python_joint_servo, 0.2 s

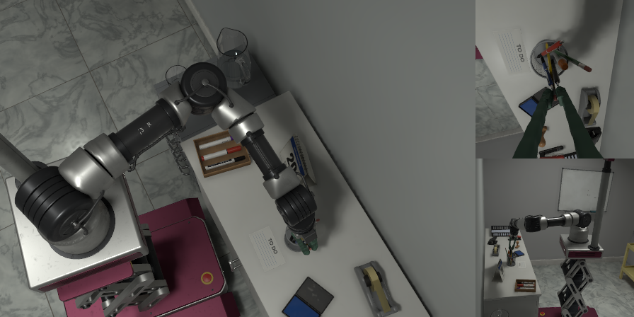R joints -27 89 -73 103 -82 -58 3, 559 -217 135, 12 -23 -97, 99 15 8, 6. Torso joints 346. Camera 330 -436 1561, 9 35 -93, 94 -35 -4
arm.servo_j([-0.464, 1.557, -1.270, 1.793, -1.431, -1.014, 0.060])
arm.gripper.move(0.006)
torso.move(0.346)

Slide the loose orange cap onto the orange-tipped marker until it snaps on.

arm.servo_j([-0.463, 1.557, -1.270, 1.790, -1.432, -1.015, 0.061])
